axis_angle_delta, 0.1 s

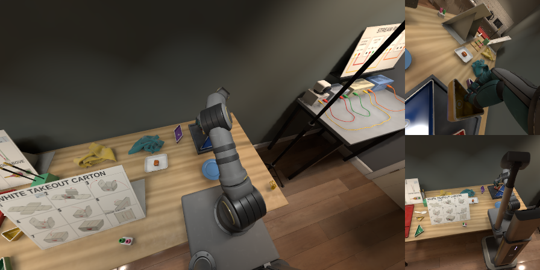R 523 -3 145, -3 3 -100, -1 100 3, 0, tips 13 34 104, 18 44 105, 2 43 105. Base. Camera 12 138 748, 59 -17 -79, -27 -96 0

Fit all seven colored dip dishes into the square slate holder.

position: 2.5 -1.2 -4.9; rotation: 0.02 -0.10 0.99 5.7; thumb: 0.5 3.1 -1.8; index: -0.2 -1.9 -1.0; middle: 0.2 -1.1 -0.6
base: 0.0 0.0 0.0
